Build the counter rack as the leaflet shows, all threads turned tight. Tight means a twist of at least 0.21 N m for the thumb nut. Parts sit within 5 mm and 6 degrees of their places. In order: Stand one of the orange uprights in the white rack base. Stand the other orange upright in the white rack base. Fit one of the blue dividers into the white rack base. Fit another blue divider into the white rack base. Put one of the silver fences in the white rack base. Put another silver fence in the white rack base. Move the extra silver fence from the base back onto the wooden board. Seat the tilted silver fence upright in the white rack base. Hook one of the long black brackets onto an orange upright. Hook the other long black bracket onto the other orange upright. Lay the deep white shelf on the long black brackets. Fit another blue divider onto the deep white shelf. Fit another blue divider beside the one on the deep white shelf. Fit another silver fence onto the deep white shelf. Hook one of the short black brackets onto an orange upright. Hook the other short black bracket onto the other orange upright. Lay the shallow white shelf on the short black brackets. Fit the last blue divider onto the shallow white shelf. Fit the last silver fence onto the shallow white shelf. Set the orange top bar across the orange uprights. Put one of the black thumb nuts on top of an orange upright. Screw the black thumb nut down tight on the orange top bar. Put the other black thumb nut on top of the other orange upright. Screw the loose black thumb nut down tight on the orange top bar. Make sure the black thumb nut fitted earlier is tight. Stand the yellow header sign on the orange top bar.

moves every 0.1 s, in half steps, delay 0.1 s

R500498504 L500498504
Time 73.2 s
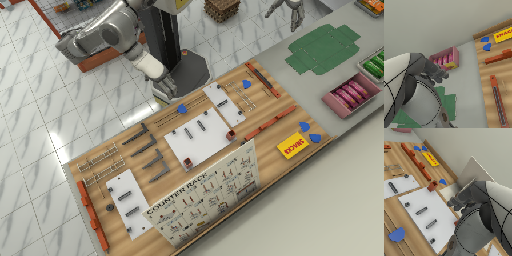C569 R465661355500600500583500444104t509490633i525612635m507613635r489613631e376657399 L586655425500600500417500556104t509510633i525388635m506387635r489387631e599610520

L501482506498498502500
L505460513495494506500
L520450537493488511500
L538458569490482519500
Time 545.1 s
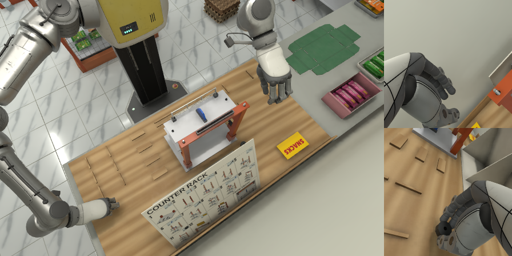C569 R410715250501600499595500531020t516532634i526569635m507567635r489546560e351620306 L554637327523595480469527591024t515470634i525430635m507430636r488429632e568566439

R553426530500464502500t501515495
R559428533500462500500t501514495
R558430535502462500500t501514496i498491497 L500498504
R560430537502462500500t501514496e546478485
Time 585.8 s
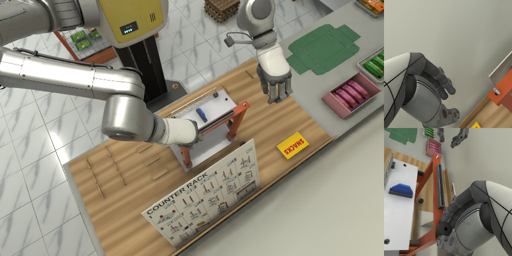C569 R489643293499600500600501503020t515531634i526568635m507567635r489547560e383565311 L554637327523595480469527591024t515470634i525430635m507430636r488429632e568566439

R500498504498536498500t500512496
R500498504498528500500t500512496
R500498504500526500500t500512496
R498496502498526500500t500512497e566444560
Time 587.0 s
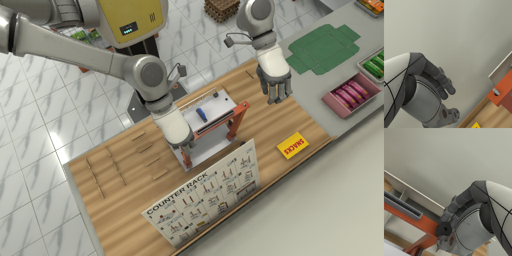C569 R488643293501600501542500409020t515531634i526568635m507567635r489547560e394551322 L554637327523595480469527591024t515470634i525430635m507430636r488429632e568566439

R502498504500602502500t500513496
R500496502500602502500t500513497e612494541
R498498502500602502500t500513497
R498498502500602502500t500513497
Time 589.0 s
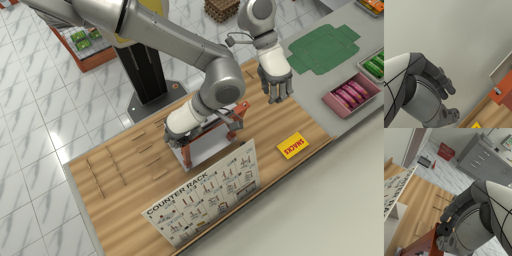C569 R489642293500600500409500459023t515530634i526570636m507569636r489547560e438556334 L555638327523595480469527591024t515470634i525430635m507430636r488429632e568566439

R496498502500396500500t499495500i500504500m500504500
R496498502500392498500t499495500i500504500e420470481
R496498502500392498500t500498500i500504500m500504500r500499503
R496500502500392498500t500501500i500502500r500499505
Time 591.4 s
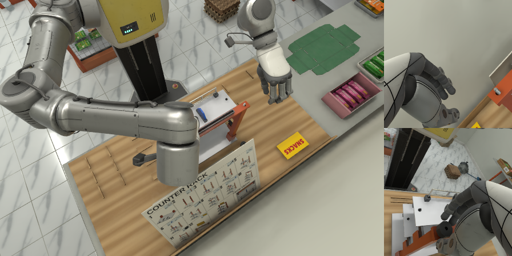C569 R489642293502600501500499600032t515527634i526575636m507575636r489543572e411595303 L555637327523595480469527591024t515470634i525430635m507430636r488429632e568566439

R496498502498446504500
R496498502498462504500e550488522
R496500502498474504500e536482520
hold
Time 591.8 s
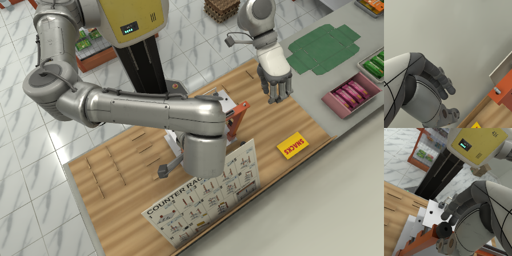C569 R489642294501600501464499593032t515527634i526575636m507575636r489543572e423594307 L555637327523595480469527591024t515470634i525430635m507430636r488429632e568566439

hold
hold
hold
Rt500503500i500496500m500496500
Rt501504501i500494500m500494500
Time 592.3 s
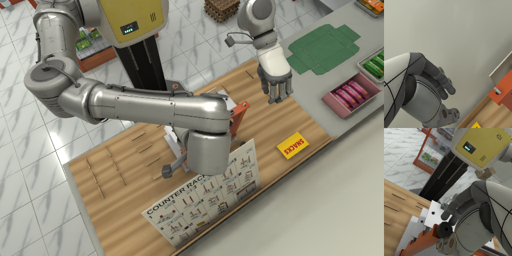C569 R489642293500600501461499592032t515527634i526575636m507575636r489543572e425592308 L555638327523595480469527591024t515470634i525430635m507430636r488429632e568566439

Ri500494500
Rt501505500i500494500m500494500
Rt501506500i500494500m500499500
Rt501504499i499498499m500498499
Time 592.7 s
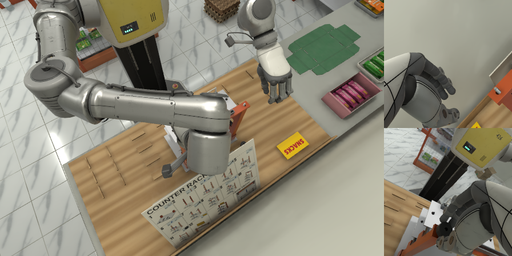C569 R489642294500600501461499592023t515530635i526569636m507569636r489543572e425592308 L555637327523595480469527591024t515470634i525430635m507430636r488429632e568566439

Rt501508498i499497499m500496498r500501498
Rt501511497i499496498m500494498r500500497
R498500502500512500500t501510497i499495498r500500497
R498498502500532500500t501509498r500500497
R496498502498560498500t501509498m499495498r500500497e458496483
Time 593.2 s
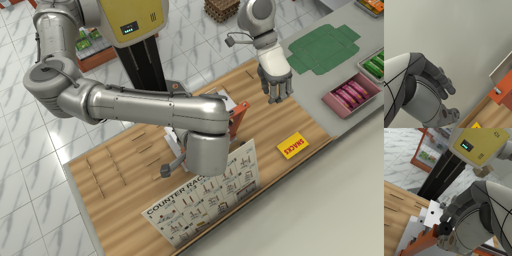C569 R489643294499600501467499594021t515531634i526568635m507569636r489543569e424592307 L555638327523595480469527591024t515470634i525430635m507430636r488429632e568566439

R496498502498588498500t501509498r500500497
R494498501500604498500e406480477
R496498500502608498500t501509498r500501497
R498498500500610498500t500509498r500501497e394464496
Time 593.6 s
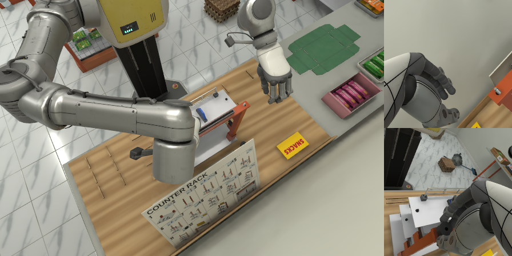C569 R489643294499600500530501595021t515531635i526568635m507569636r489543565e409589304 L555637327523595480469527591024t515470634i525430635m507430636r488429632e568566439

R498498502500610498500t500509498r500501497
R498498502500610496500t500509497r500501497e411438520
R498498502498610496500t500510497
R500498504498602498500t500510497r500501499e465402546
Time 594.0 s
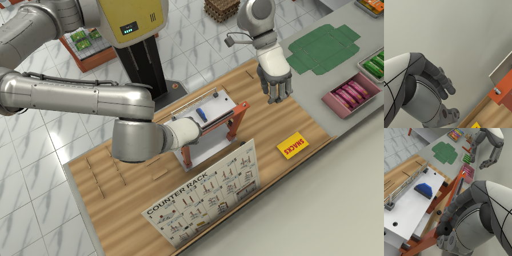C569 R489643293499600500590501544021t515531634i526568635m506568635r489545561e388579305 L554637327523595480469527591024t515470634i525430635m507430636r488429632e568566439

R502498504498588498500t500509498r500502499
R502498504498578498500t500509498e540380575
R502498504498564498500t500509498e572378593
R500496502498548498500t500510498m500498499
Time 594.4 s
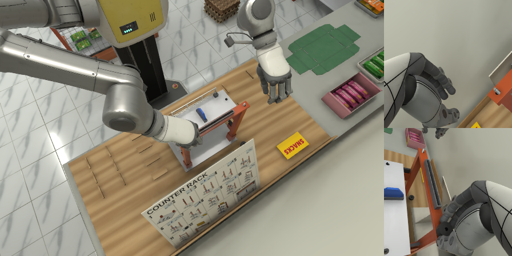C569 R489643293499600500599501489020t515531634i526568635m506567635r489547560e386556317 L554637327523595480469527591024t515470634i525430635m507430636r488429632e568566439

R498494502498538500500t500510498e572430573
R498496502498534500500t500510498i500497500
R498498504500532500500t500511497
R496498502500534498500t500509498i500497500
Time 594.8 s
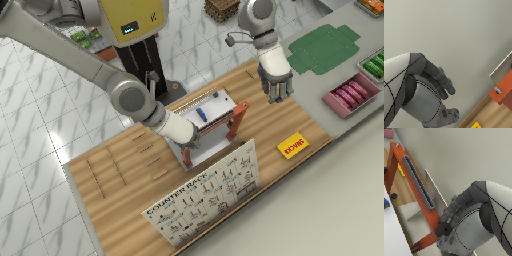C569 R489643293499600500590500457021t515530635i526567635m506567635r489547560e397542330 L555638327523595480469527591024t515470634i525430635m507430636r488429632e568566439

R498498502500538498500t500510497i499497499e478534465
R502498504500562500500t500510497i499496498e487546456
R502498504500590500500t500510497e511554455
R502498502498606500500t500510498i499496499e549534475
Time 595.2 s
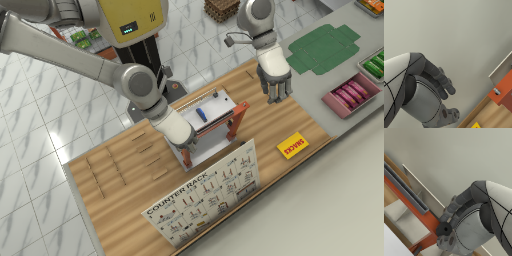C569 R488643293500600501568500427020t515531634i526567635m506568635r489547560e392548324 L554637327523595480469527591024t515470634i525430635m507430636r488429632e568566439

R500498502498608500500t499510498
R500498504500590502500t499510498
R499498506500566502500t499510498i499497499m500496499
R498498504500538502500t499510497i499499499
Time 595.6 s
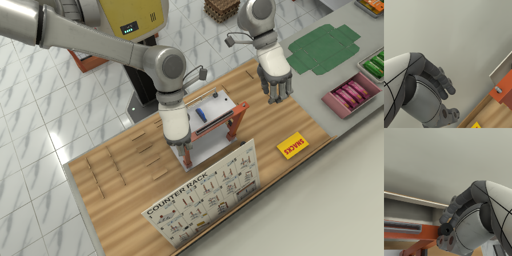C569 R489643293501600500506500400020t515532634i526566635m507569635r489547560e404551323 L555638327523595480469527591024t515470634i525430635m507430636r488429632e568566439

R496498502500516502500t499507498i499499500
Rt499506498r500499501
Rt499507498
Rt499508498m500493497
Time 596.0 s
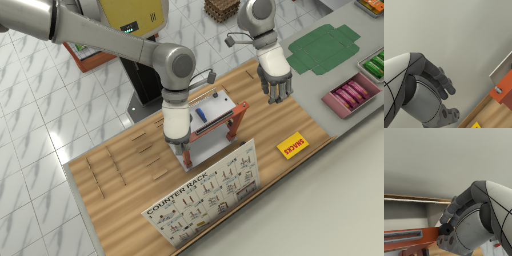C569 R489642293501600500494500400020t515532634i525566635m507570636r489547560e409550325 L555638327523595480469527591024t515470634i525430635m507430636r488429632e568566439

Rt499507498m500494498
R496498502500502500500t500503500i500499500m500498500
Rt500499500i500501500m499500500
R496500502500496500500m500501500
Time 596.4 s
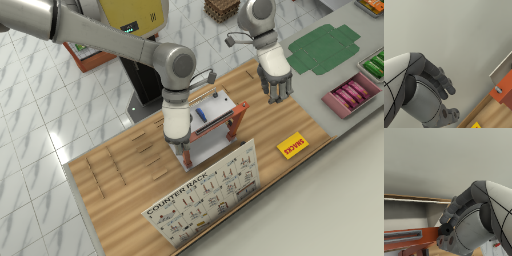C569 R489642293500600500494500400021t515531634i525567636m507570636r489546561e410550325 L555638327523595480469527591024t515470634i525430635m507430636r488429632e568566439

R496500502500486500500t500499500i500501500e492502497
R496498502500478500500t500499500i500501500m500501500
R498498502500476500500t500497500i500503500m500503500
R496500502500476500500t499495500i500507500m500505500r500499502
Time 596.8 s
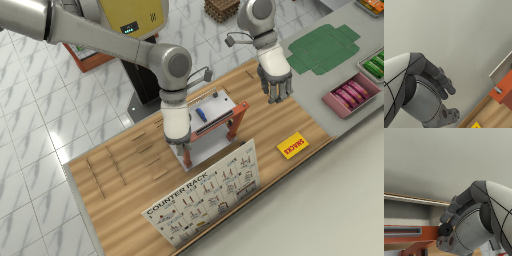C569 R489642294500600499505499400024t515530634i525568636m507572636r489546561e407550324 L555637327523595480469527591024t515470634i525430635m507430636r488429632e568566439

R496498502500476500500t499497500i500506500m500503500r500499505
R498498502500484498500m500501499r500499506
R498498502r500499506
R498498502500498500500r500499505
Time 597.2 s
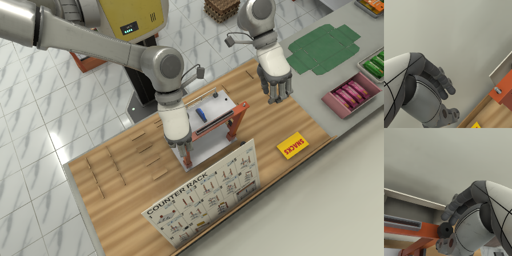C569 R489643294500600499518499402033t515526634i525575636m507575636r489545566e403551322 L555637327523595480469527591024t515470634i525430635m507430636r488429632e568566439

Rr500499504
hold
Rt500502500i500498500m500499500
Rt501506500i500495500m500495500
Ri500495500
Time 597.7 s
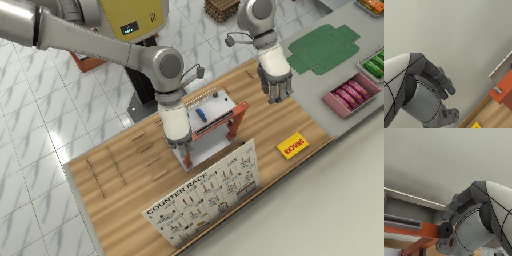C569 R489643294500600499519499402033t515526634i525575636m507575635r489544571e402551322 L555638327523595480469527591024t515470634i525430635m507430636r488429632e568566439

Rt501505500i500494500m500495500
Rt500500499i500494500m500495500
Rt500499500i500494500m499500500
Rt501507498i500497499m500498499
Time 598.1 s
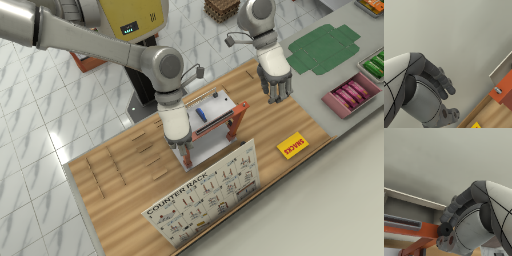C569 R489642294500600499519499402023t515530635i526568636m507570636r489544571e402551322 L555637327523595480469527591024t515470634i525430635m507430636r488429632e568566439

Rt502522494i499493497m499493496r500500498
Rt503528491i498490496m500489495r500500497
Rt503525492r500500497
Rt502523492i498489496m500489496r500500497
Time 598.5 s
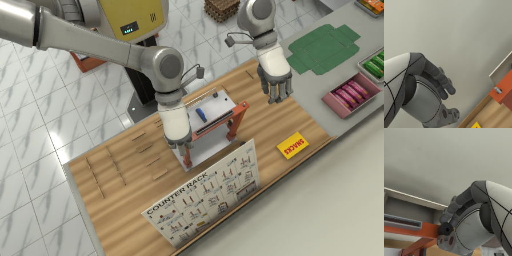C569 R489643294500600499519500402019t516533634i526567635m506569635r489544569e402551322 L555637327523595480469527591024t515470634i525430635m507430636r488429632e568566439

Rt502523492r500500497
Rt502523492r500500497
R498498500500502500500t502523492r500500497
Rt502523492r500501497
